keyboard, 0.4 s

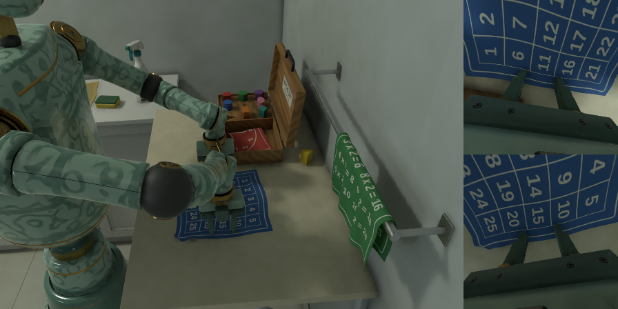R -52 789 713, 0 100 0, 99 0 11, 48. L -74 790 944, 0 100 -1, -100 0 -10, 51. Base. Camera 805, -2 60 80, 100 4 0

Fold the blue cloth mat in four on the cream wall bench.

R> f3 L> f3 x4
